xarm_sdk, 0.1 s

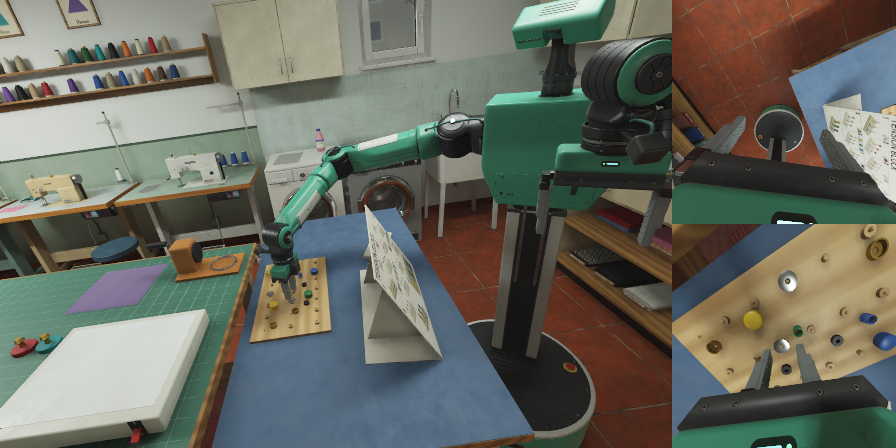R 525 -658 874, 0 0 -100, -96 -26 0, 35. L 610 51 1253, 0 0 -100, 0 -100 0, 110. Base. Camera 1142 -34 1511, -75 -50 -44, -50 86 -12
right.set_servo_cartesian([525.2, -658.4, 873.8, 179.8, -0.2, -74.8])
right.set_gripper_position(273)
left.set_servo_cartesian([610.5, 50.6, 1252.6, -179.9, 0.1, 0.0])
left.set_gripper_position(850)
base.move(0.0, 0.0, 0.0)

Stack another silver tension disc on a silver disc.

right.set_servo_cartesian([529.2, -658.1, 870.2, 180.0, -0.6, -74.7])
left.set_servo_cartesian([609.9, 50.3, 1253.0, -179.9, 0.0, 0.0])
